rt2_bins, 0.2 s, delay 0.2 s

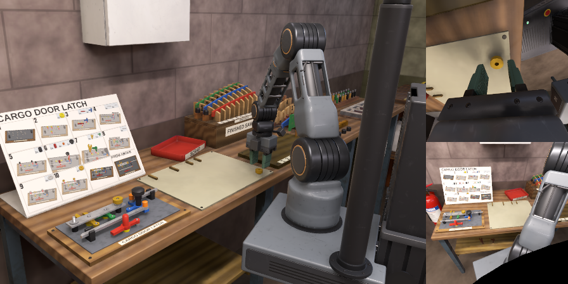R 307 -298 45, 0 0 -100, -97 26 0, 40. Base. Camera -83 941 562, 40 -86 -33, -90 -43 3

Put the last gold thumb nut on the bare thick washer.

0 128 128 119 128 128 128 146 128 128 128
